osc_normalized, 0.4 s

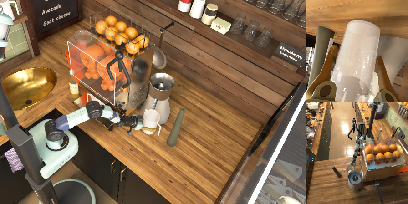R 528 -263 974, 77 -43 -47, 49 87 1, 97. Camera -301 -710 2264, 57 32 -76, 61 -78 13

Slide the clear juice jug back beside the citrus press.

[0.009, 0.020, -0.046, 0.001, 0.000, 0.014, -0.75]
